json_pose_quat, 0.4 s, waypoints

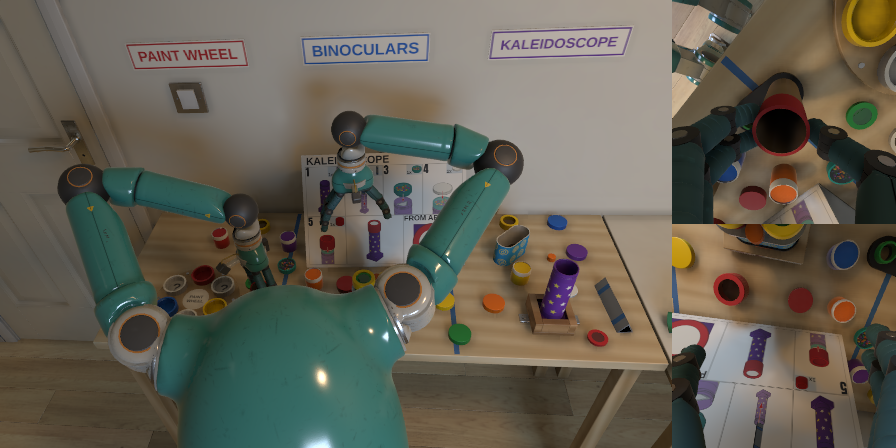R 389 -188 229, 0 -1 -100, 0 100 -1, 126, tips 0 -75 146, 12 74 147, -12 74 147. L 331 54 107, -2 0 -100, 88 48 -1, 33, tips 0 25 145, 12 -27 146, -12 -24 146. Base. Camera -467 -78 984, 74 -6 -67, -14 -99 -7
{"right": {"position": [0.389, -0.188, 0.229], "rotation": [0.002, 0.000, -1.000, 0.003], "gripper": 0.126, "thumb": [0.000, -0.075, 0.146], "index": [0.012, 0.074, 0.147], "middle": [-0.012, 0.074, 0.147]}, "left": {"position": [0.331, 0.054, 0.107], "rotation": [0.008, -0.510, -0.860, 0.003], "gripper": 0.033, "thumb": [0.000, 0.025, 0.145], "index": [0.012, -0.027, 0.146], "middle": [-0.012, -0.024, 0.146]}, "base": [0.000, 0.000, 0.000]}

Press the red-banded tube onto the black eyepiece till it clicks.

{"right": {"rotation": [-0.002, 0.000, -1.000, 0.000]}, "left": {"position": [0.331, 0.054, 0.092], "rotation": [0.002, -0.510, -0.860, 0.002], "gripper": 0.019, "thumb": [0.000, 0.007, 0.139], "index": [0.012, -0.010, 0.142], "middle": [-0.012, -0.010, 0.142]}, "base": [-0.001, 0.000, 0.000]}
